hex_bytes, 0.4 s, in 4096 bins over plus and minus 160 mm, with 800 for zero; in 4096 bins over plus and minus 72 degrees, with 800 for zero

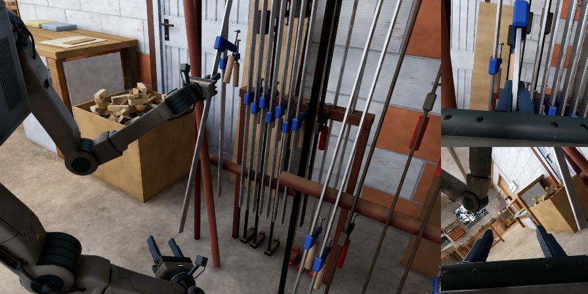R -151 706 736, -49 -18 85, 67 55 50, 70. L -7 313 1149, 54 -19 82, 83 -4 -56, 8. Camera 1406, 2 46 89, 100 -3 0

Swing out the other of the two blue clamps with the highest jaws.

7FF8248087F37ED7FC5CAA0C8E05F78387137D0FFF
